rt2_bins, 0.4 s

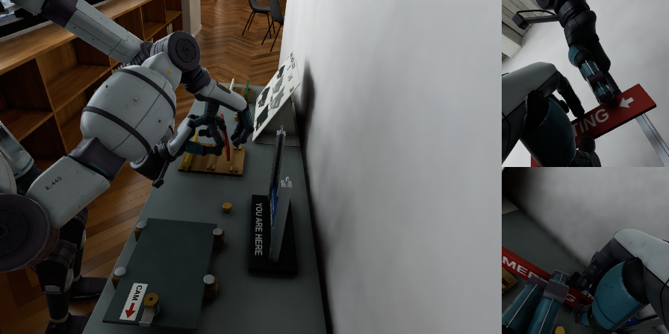R 640 -174 232, 1 -1 -100, 100 1 1, 23, tips 22 36 152, 30 79 154, 6 81 154. L 642 -120 209, 100 -4 -3, -3 -2 -100, 20, tips 25 -30 134, 26 -84 135, 9 -56 78. Base. Camera 554 -896 663, 17 79 -58, 98 -16 7

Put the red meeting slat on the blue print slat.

0 128 128 123 128 128 128 200 128 128 128 128 128 128 128 128 128 128 128 128 128 128 128 246 128 128 128 128 128 128 128 128 128 128 128 128
